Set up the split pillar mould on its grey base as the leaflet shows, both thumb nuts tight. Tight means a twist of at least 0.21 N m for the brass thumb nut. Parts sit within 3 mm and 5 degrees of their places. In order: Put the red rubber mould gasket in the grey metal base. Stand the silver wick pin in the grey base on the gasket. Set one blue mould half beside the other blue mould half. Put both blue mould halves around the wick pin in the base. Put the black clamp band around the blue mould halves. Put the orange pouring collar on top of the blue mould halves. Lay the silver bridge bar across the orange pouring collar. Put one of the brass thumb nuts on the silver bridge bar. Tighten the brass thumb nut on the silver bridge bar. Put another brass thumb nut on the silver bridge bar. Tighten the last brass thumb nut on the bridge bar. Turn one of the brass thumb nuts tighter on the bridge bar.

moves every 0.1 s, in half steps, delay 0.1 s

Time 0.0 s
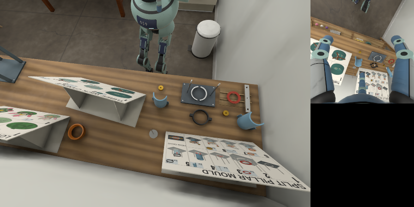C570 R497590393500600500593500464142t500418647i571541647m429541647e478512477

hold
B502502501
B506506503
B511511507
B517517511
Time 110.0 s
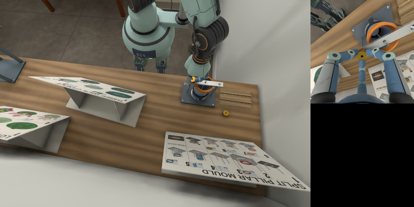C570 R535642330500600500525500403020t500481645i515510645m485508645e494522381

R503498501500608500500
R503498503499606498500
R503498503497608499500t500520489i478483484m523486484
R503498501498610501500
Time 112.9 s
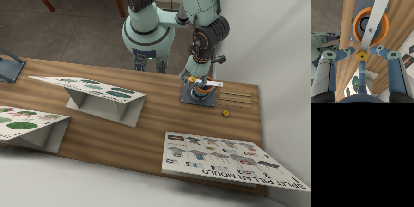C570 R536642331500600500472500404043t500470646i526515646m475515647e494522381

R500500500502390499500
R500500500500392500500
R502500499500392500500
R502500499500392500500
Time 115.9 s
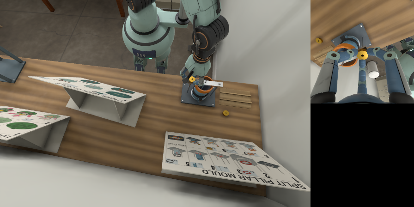C570 R536642331500600500460500592022t500480645i518510645m486508645e494522382

R500498500500510500500t500514493i481489489m516490490
R502498499500546500500
R502500499500586500500
R500498500500604500500t500515493i480489488m517489489
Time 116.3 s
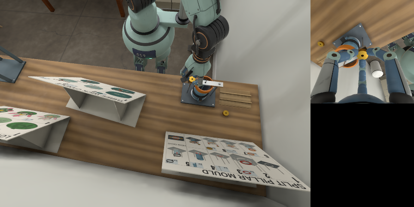C570 R536642331500600500475500597021t500481645i518510645m486509644e494522381

R500498500500606500500t500517491i477487486m519487487
R500498500500608500500t500520490i474486484m521486485
R500498500500608500500t500521489i473485483m522485484
R500498500500610500500
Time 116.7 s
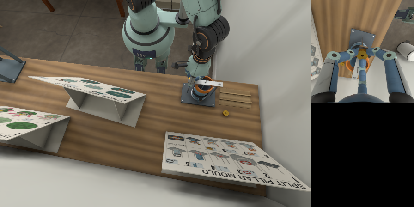C570 R536642331500600500551500586021t500481645i518509645m487509644e494522381

R501498502500608500500i474486483
R501498502500608500500
R501498502500608500500
R501498502500608500500
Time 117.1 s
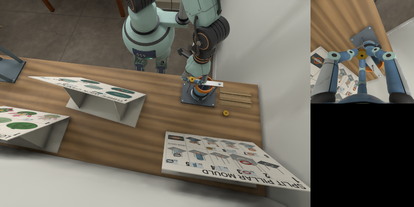C570 R536642330500600500598500521020t500480645i517509645m486508644e495522381

R501498502500610500500
R501498502500608500500
R501498502499608498500
R501498504499608498500
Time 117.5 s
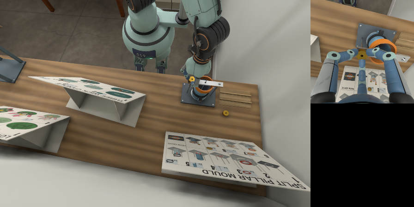C570 R536642330499600500583501444020t500481645i516510645m486508644e495522381

R503498503500610500500i476485483
R503498503500608500500
R503498503500608500500
R503498503499608498500
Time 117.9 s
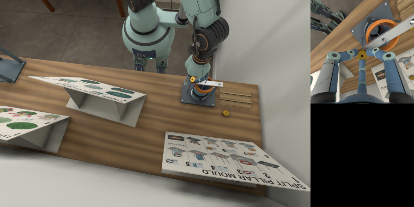C570 R535642330499600500516501401020t500481645i516510645m486508645e494522381

R503498503499608498500
R504498501500608500500
R504498501500608500500i476483483m523484483
R504498501498608501500
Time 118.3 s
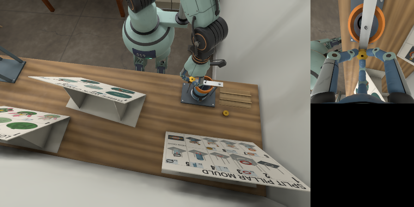C570 R535642331500600501439501421020t500481645i516510645m486509644e494522381

R504498501498608501500
R504498501500608500500
R504498501499608498500
R504498501498608501500
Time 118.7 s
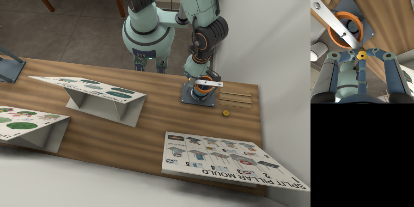C570 R535642331500600501401500490020t500481645i517510645m486509644e494522381

R504498501498600501500
R504498499500564500500
hold
hold
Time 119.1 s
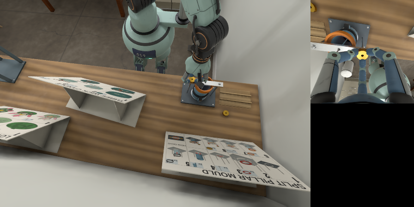C570 R536642331500600500416500554020t500481645i517510645m487509644e494522381

hold
Rt500511495i487491493m512491493
R502498499500496500500t500499500i499500500m501500500
R502498499500494500500t500498500i502501500m498501500
R502498499500486500500t500496500i503502500m496502500
